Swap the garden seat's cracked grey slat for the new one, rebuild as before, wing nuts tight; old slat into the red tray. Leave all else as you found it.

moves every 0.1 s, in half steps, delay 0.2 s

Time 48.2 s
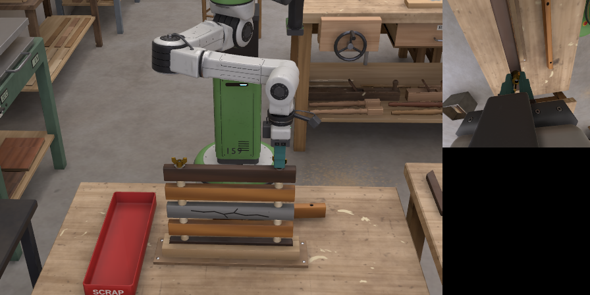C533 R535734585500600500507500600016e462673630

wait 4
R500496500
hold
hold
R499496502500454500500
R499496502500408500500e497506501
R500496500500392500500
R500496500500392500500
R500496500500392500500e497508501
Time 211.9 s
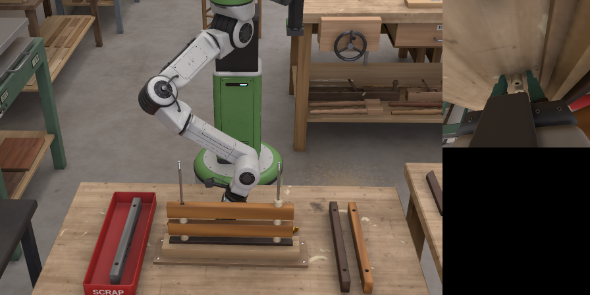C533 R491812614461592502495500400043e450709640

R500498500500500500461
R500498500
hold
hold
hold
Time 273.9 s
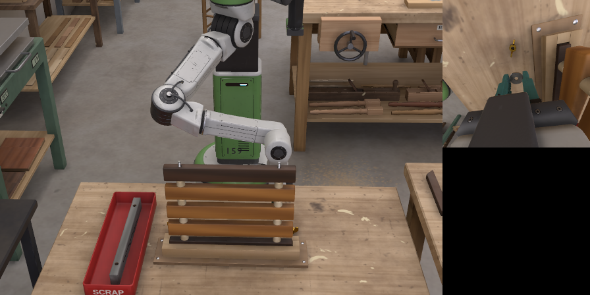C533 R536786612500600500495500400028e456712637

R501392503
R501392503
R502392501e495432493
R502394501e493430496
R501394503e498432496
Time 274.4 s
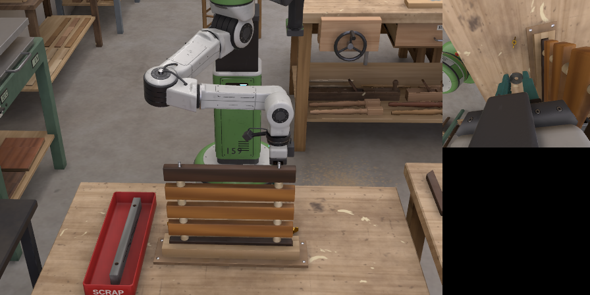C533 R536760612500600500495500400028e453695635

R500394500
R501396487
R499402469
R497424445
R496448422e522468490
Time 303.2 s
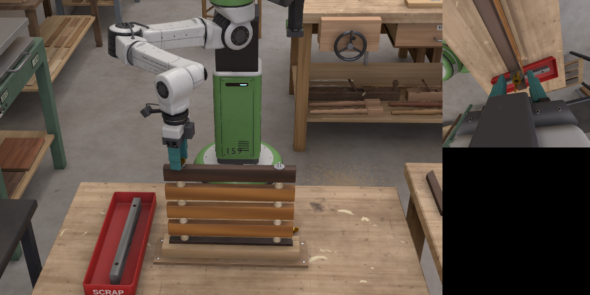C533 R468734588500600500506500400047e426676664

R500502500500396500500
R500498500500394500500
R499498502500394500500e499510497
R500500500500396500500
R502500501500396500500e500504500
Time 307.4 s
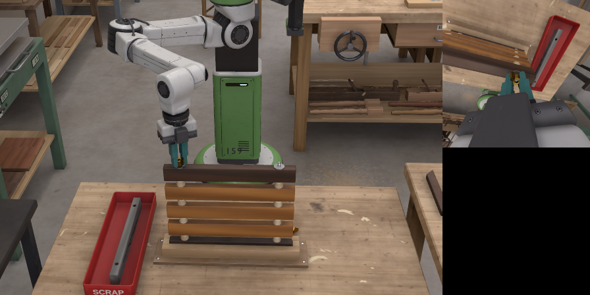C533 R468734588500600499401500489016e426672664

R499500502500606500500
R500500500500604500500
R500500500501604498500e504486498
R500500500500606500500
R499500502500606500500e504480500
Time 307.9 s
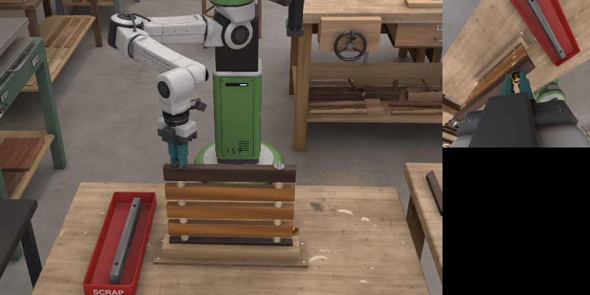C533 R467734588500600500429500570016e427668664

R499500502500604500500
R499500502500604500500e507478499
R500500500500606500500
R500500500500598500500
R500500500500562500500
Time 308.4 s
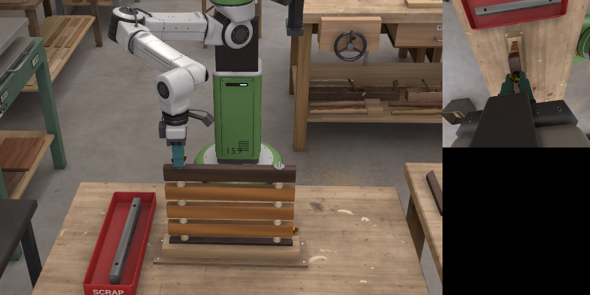C533 R467734588500600500529500596016e429662664

hold
hold
hold
R499500502500500500531
hold
hold
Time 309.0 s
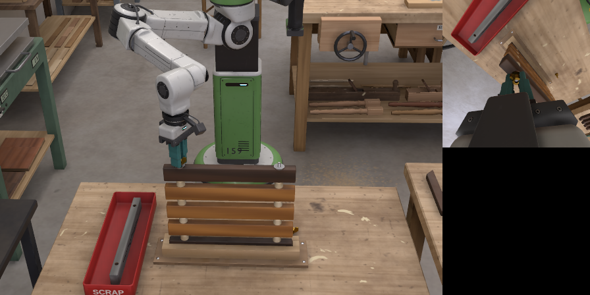C533 R467734588500600500553500585016e429662664

hold
hold
hold
hold
hold
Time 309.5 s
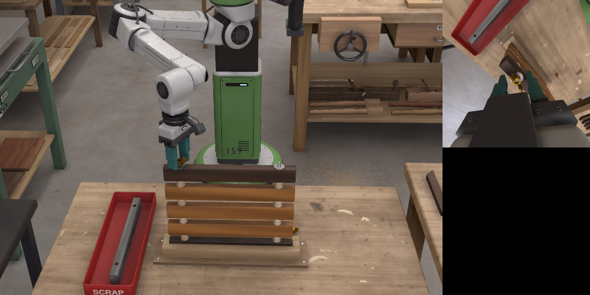C533 R467734589500600500553500585047e429662664

R500498500500476500500e501498498
R500498500500434500500
R500500500500406500500e496516500
R502500501500398500500
R502498501500396500500e496518500
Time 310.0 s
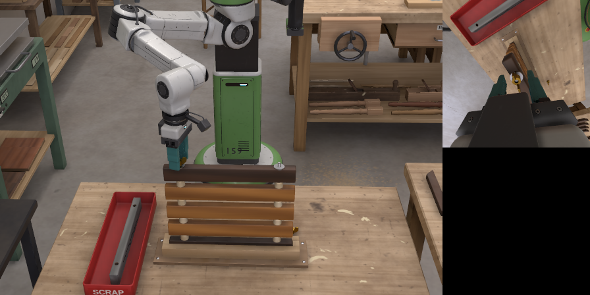C533 R467734588500600500515500599047e428663664

R500500500500394500500
R500500500500394500500e496516500
R500500500500396500500
R500498500500396500500e497512501
R500500500500396500500
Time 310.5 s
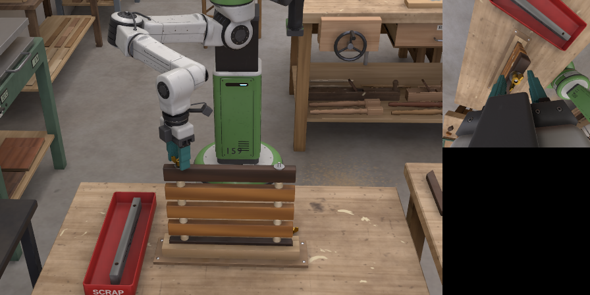C533 R467734588500600500426500567047e427668664

R500500500500394500500e497512501
R500500500500394500500
R500498500500396500500
R500500500500396500500e497514501
R500500500500396500500
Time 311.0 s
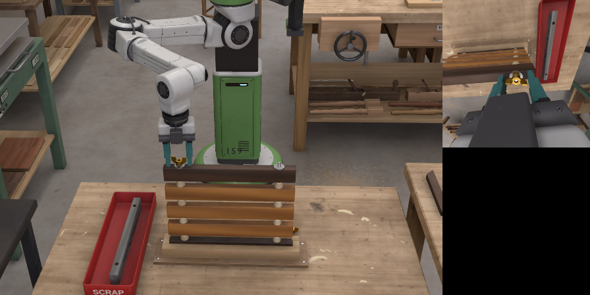C533 R467734588500600500403500475047e426673664

R500498500500394500500e499512497
R500500500500394500500
R502500501500396500500e499506502
R501500503500396500500
R499498502500396500500e498510499
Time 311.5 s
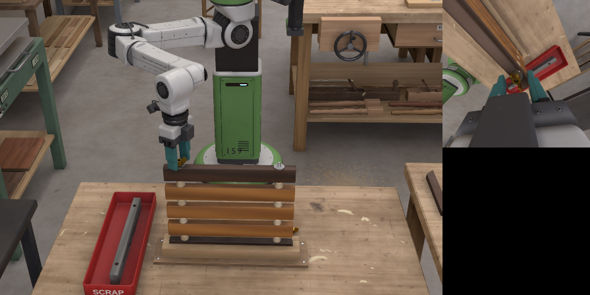C533 R467735588501600500467500406047e426676664

R500498500500396500500
R501500498498394499500e500506500
R502502501500394500500
R499498502499396502500
R500498500500396500500e500504500
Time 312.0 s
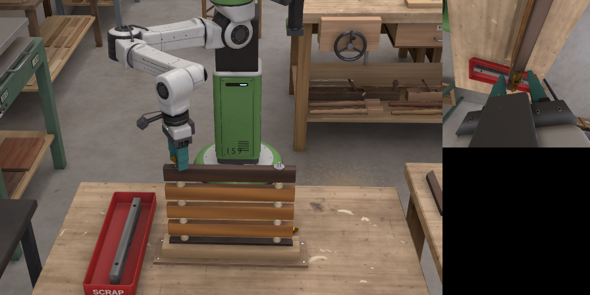C533 R467735589501600500560500420047e426678664

R500500500500394500500
R500498500500394500500
R500498500500396500500e498508499
R500500500500396500500
R502502501500394500500e500504500
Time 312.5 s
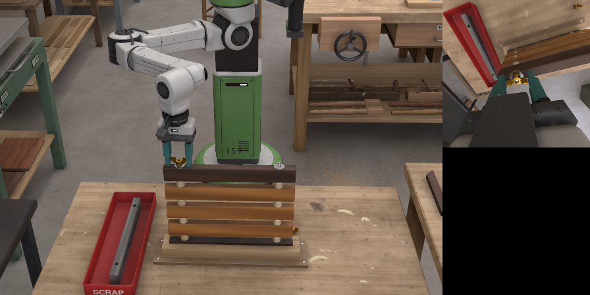C533 R467734588500600501600500505047e426681663

R502504501500418500500
R500496500500460500500
hold
hold
R500500500500502500460
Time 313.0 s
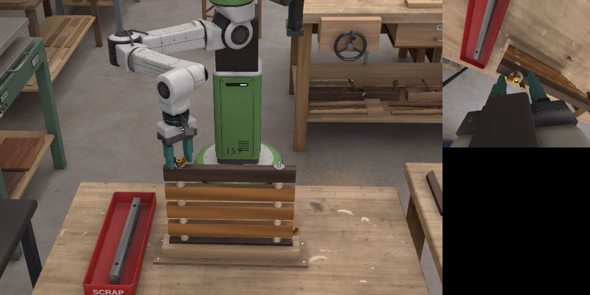C533 R467734588500600501581500559047e426682663

R500500500500502500460
R500500500500500500460
hold
hold
R499500502500500500460
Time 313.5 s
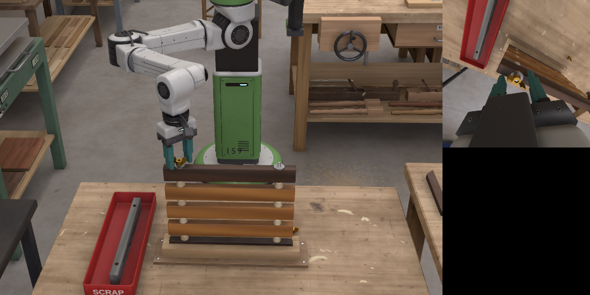C533 R467734588500600501581500559042e426682663

R499500502500500500466
hold
R500498500
hold
R500498500500524500500
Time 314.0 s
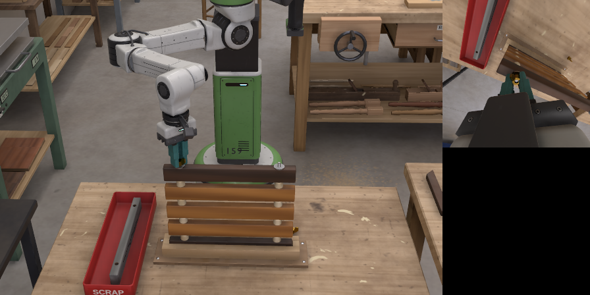C533 R467734588500600501581500559016e426682663

R500498500500566500500e500496500
R500498500500594500500e500492500
R500498500500604500500e500490500
R500498500500606500500
R500498500500604500500e500488504
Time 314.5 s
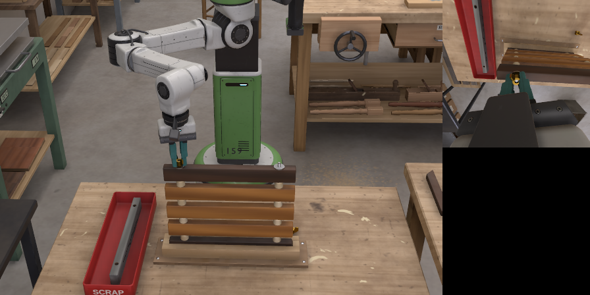C533 R467734588500600501600500501016e426681663

R500498500500604500500
R499498502500606500500
R500498500500606500500e498490503
R500498500500606500500
R498498499500604500500e500488500
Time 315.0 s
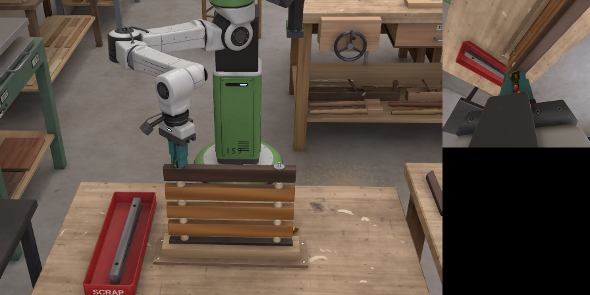C533 R468734588501600500548500412016e426679664

R499498502500604500500
R499498502500606500500e500484504
R497498501500606500500
R497498501500606500500
R497498501500606500500e503484499
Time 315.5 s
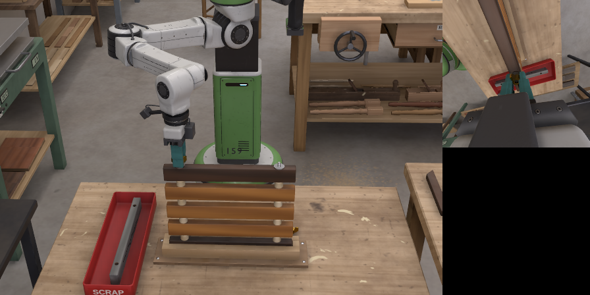C533 R468735588501600499454500411016e426676664

R497498501502604501500
R499500502502604501500
R499498502500606500500e503484499
R499498502500606500500
R499498502502606501500
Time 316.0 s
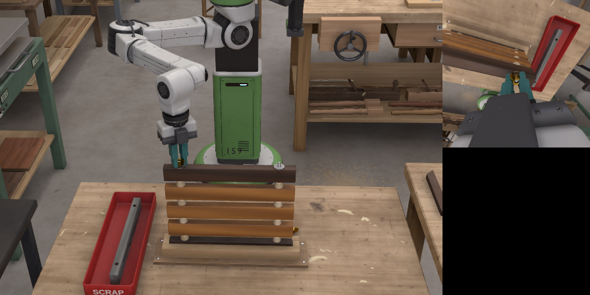C533 R468735588500600499402500479016e426672664

R499498502503604499500e504486498
R499498502501604498500
R500498500500606500500e505480499
R500498500500606500500
R500498500500604500500e505480499
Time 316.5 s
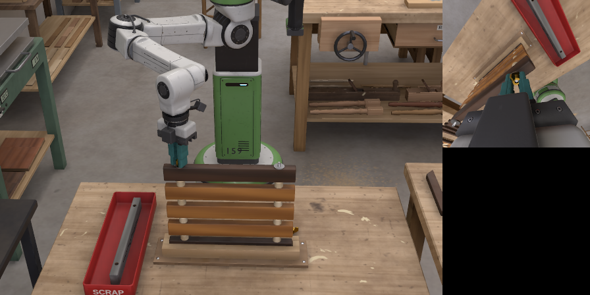C533 R467735588500600500429500570016e427669664

R500498500500604500500
R500500500500606500500e505482499
R501500503500606500500
R501500503500604500500e507478499
R500498500500582500500
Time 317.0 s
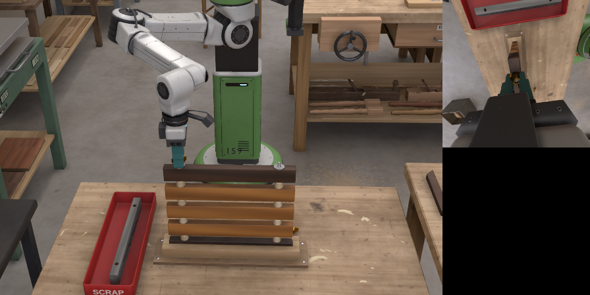C533 R467735588500600500528500596016e428664664

R500498500500540500500
R500498500500510500500
hold
hold
hold
hold
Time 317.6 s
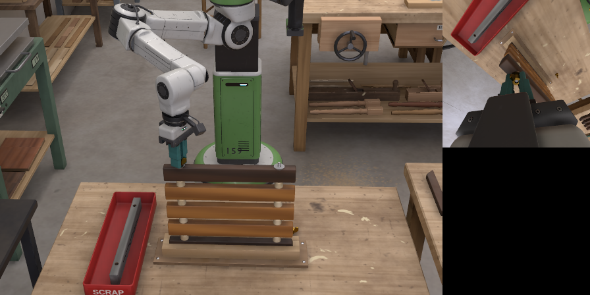C533 R467735588500600500553500585016e429662664

hold
hold
R502498501500500500531
hold
hold
hold
R500498500
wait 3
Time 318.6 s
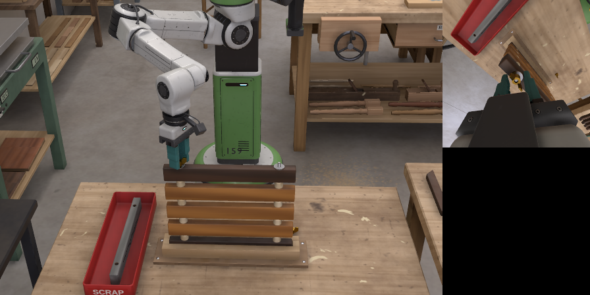C533 R467734588500600500553500585042e429662664

R500498500500476500500
R500498500500434500500
R500500500500406500500e496516500
R499500502500398500500
R500500500500396500500e496516500
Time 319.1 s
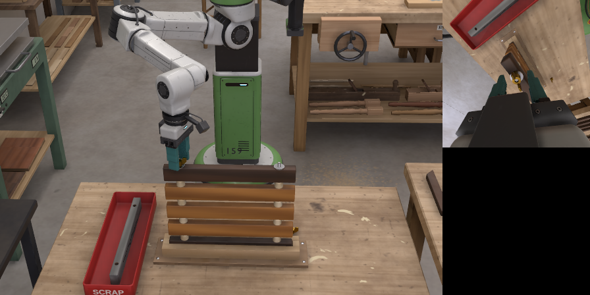C533 R467734588500600500515500599047e428664664

R500500500500394500500
R502500501500394500500
R502500501500396500500e497512501
R500498500500396500500
R500498500500394500500
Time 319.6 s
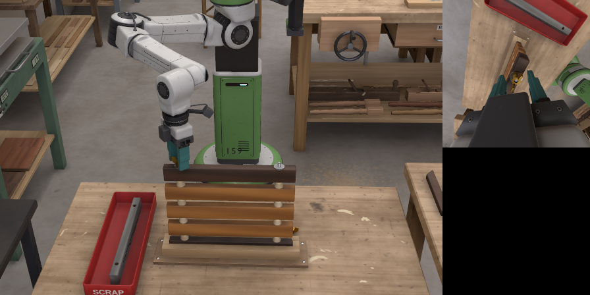C533 R468734588500600500426500567047e427669664

R500500500500394500500e497512501
R500500500500396500500
R500500500500396500500
R500500500500396500500e497512501
R500498500499396502500
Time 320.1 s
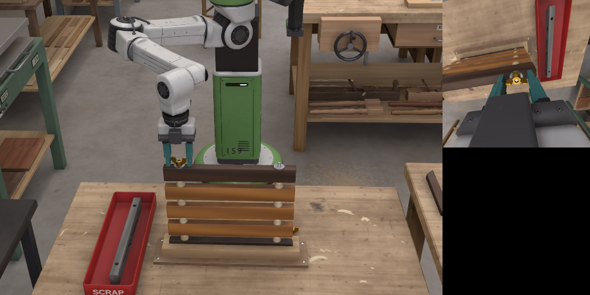C533 R468734588500600500401500485047e426673664

R500498500499394502500e499510497
R500500500500394500500
R500500500500396500500e500508500
R499500502500396500500
R501498503500396500500e499506502
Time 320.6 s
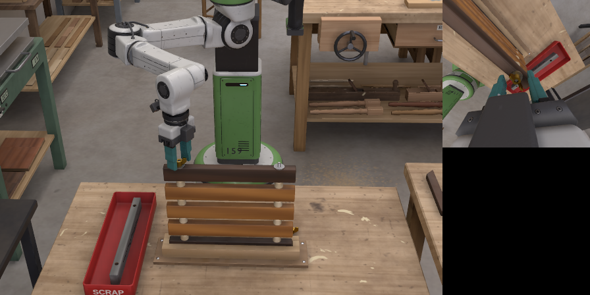C533 R467735588500600500467500406047e426676664

R500498500500396500500
R500500500500394500500
R500500500500394500500e500512496
R500500500500396500500
R502500501500396500500e499502502
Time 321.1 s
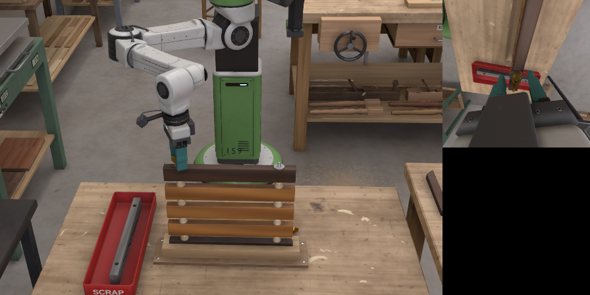C533 R467735588501600500552500415047e425679664

R502502501500394500500
R500498500500394500500
R500498500500396500500e499504502
R500498500500396500500
R500498500500394500500e499502502
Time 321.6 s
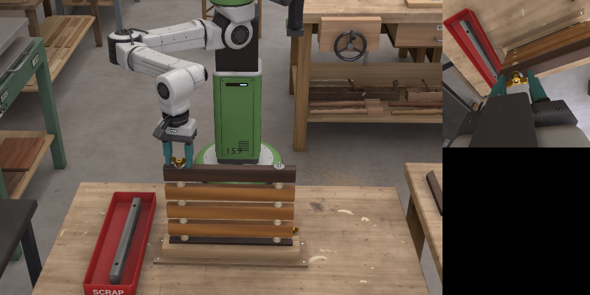C533 R468735588500600501600500496047e426681663

R500500500500418500500
R499500502500460500500
hold
hold
R500498500500502500460
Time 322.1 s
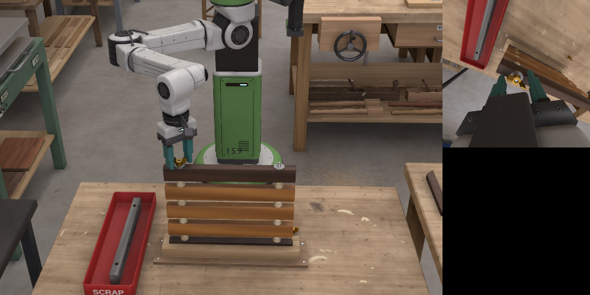C533 R467734588500600501581500559047e426682663

R500500500500502500460
R500500500500500500460
hold
hold
R502498501500500500463
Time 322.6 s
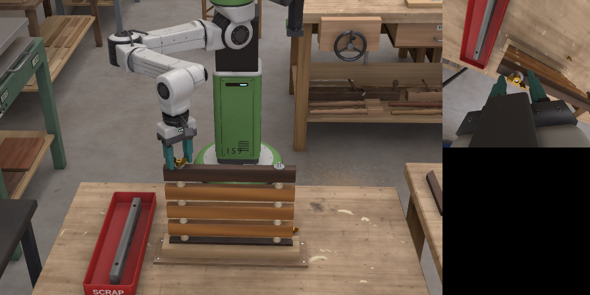C533 R467735588500600501581500559037e426682663

hold
hold
hold
hold
R500500500500524500500
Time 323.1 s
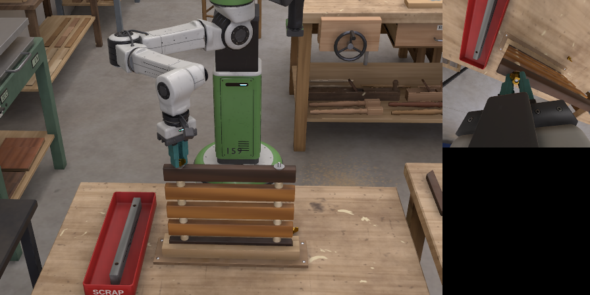C533 R467734588500600501581500559016e426682663

R500500500500566500500
R500500500500594500500e500494500
R500500500500604500500
R500500500500606500500e499492502
R500500500500604500500
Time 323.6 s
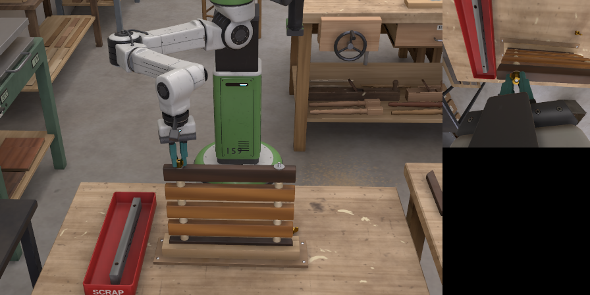C533 R467734588500600501600500501016e426681663

R500500500500604500500e500486504
R500500500500606500500
R500500500500606500500
R500500500500604500500e499488502
R500500500500604500500
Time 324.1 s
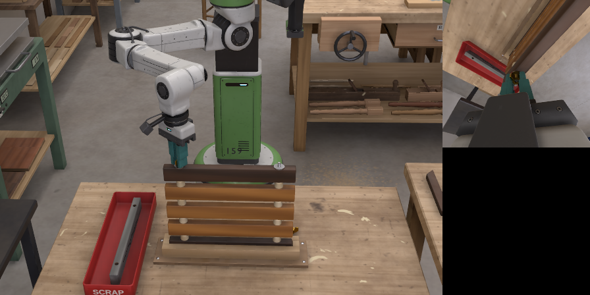C533 R468735588501600500557500418016e426679664

R500500500500606500500
R500500500500606500500e502488501
R500500500500606500500
R499500502500606500500
R499500502500604500500e500492500
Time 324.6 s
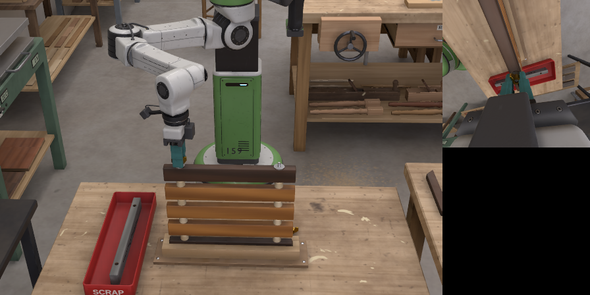C533 R468735588501600500463500407016e426676664

R500500500500604500500
R500500500500606500500e503482499
R500500500500606500500
R500500500500604500500
R500500500500604500500e503486499
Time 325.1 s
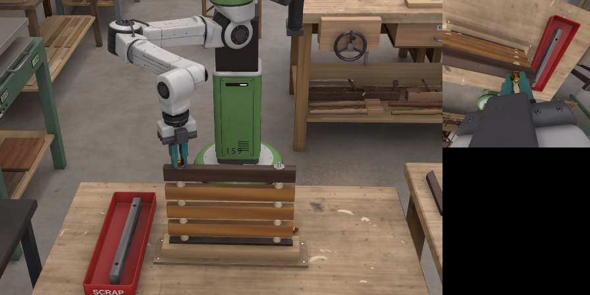C533 R468735588500600499401500489016e426673664

R499500502500606500500
R499500502500606500500e503486499
R500500500500606500500
R500500500501604498500e505482499
R500500500500604500500
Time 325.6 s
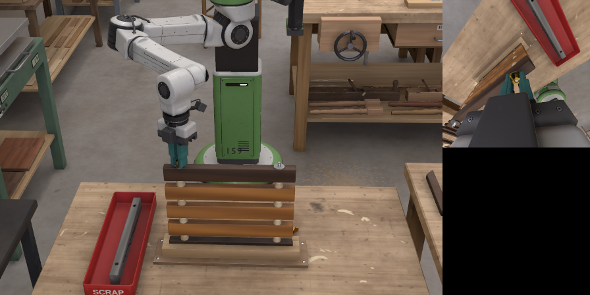C533 R467735588499600500436500577016e427670664

R499500502500606500500
R500500500500606500500e504482500
R500500500500604500500
R500500500500604500500e504482500
R500500500500582500500
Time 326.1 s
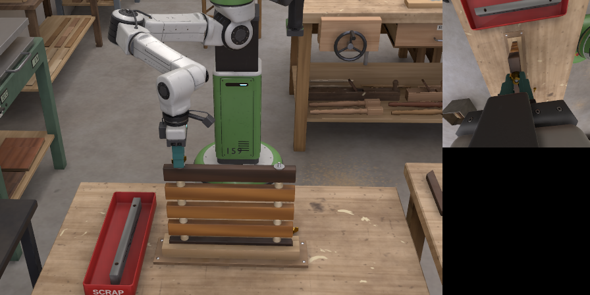C533 R467735588500600500528500596016e428665664

R500500500500540500500
hold
hold
hold
hold
hold
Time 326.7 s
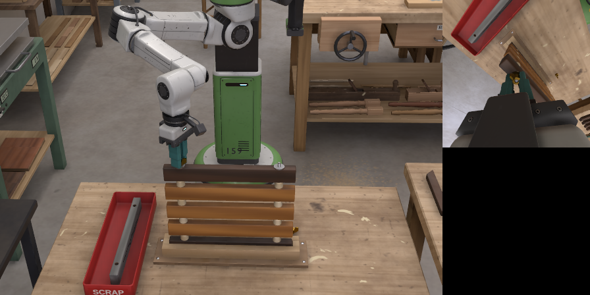C533 R467735588500600501553500585016e429663664

R499502502
hold
hold
R500502500
hold
R500502500500500500531
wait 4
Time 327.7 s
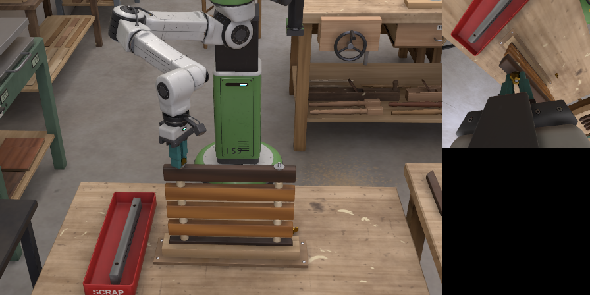C533 R467735588500600500553500585016e428663664

hold
hold
hold
R500498500500478500500
R500498500500436500500e497508501
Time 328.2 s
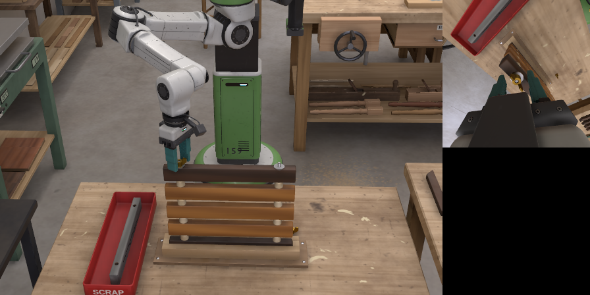C533 R467735588500600500553500585047e428663664

R499500502500406500500
R501500503500396500500e495516501
R502500501500394500500
R500498500500394500500e497512501
R500500500500396500500
